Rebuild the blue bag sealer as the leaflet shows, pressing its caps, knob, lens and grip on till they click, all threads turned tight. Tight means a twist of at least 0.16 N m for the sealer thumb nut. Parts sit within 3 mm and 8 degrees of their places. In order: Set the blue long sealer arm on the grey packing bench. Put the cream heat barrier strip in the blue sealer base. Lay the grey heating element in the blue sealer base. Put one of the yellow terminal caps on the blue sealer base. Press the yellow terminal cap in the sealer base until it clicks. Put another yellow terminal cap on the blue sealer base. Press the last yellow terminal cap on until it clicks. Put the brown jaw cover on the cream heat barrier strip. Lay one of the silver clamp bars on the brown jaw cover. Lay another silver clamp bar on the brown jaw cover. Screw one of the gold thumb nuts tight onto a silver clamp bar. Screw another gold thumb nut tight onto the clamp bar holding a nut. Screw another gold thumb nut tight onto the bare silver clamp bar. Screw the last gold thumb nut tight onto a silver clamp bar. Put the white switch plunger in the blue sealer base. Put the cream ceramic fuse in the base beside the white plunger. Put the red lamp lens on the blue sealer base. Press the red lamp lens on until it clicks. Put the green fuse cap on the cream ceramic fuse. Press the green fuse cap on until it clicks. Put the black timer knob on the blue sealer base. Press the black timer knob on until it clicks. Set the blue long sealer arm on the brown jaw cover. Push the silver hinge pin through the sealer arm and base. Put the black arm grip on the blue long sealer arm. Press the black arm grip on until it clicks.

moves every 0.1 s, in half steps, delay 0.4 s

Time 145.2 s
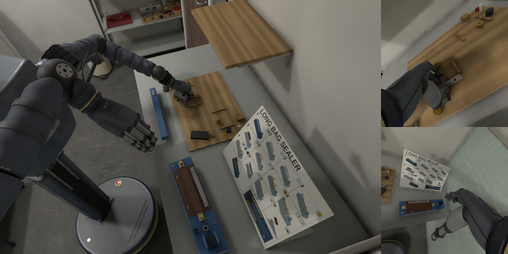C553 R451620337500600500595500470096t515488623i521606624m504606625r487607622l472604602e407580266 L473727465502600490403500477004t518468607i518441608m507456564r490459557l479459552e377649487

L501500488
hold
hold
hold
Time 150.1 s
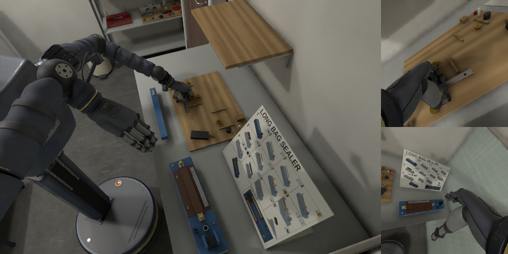C553 R451620337500600500595500470096t515488623i521606624m504606625r487607622l472604602e407580266 L472729465503599484402500478004t518468606i518441608m507457573r490460565l479461558e376647488

Lt500495497m500500497r500500497l501499498
hold
L500500500m500500497r500499497l500499498
L500498500
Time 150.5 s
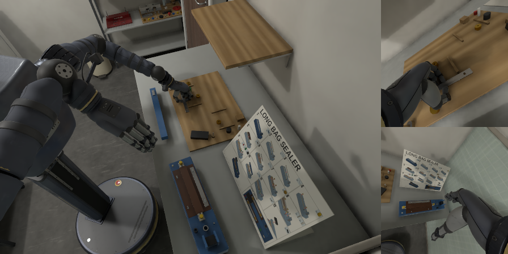C553 R451620337500600500595500470096t515488623i521606624m504606625r487607622l472604602e407580266 L472729465504599484402500478004t518467606i518441608m507456569r490460561l479460555e376647488

L500494500
L500490498m500499498r499499499l500499499
L500486498
L500486500
L500484500m500499499r500499499l500500499
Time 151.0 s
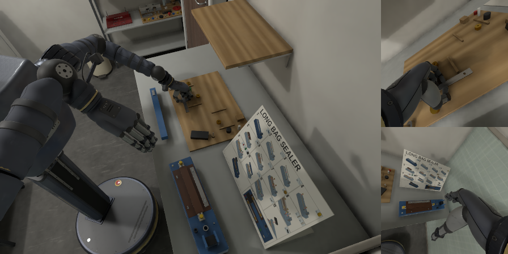C553 R451620337500600500595500470096t515488623i521606624m504606625r487607622l472604602e407580266 L472728465503599484402500478004t518467606i518441608m507456565r490459558l479459552e376647488

L500480500
L498476498
L499474494
L500468480500498498500
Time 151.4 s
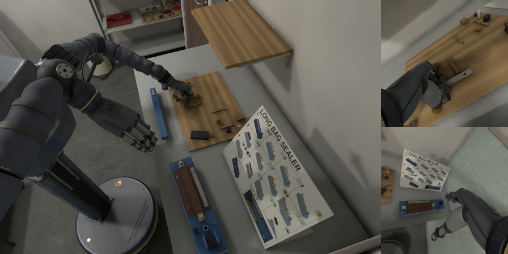C553 R451620337500600500595500470096t515488623i521606624m504606625r487607622l472604602e407580266 L472726465503599484402500478004t518467606i518441608m507455563r490459557l478458552e376646488

L501464459
L502464435500498498500e501518494
L502470416500498498500e510526490
L502476404500498498500e519534486
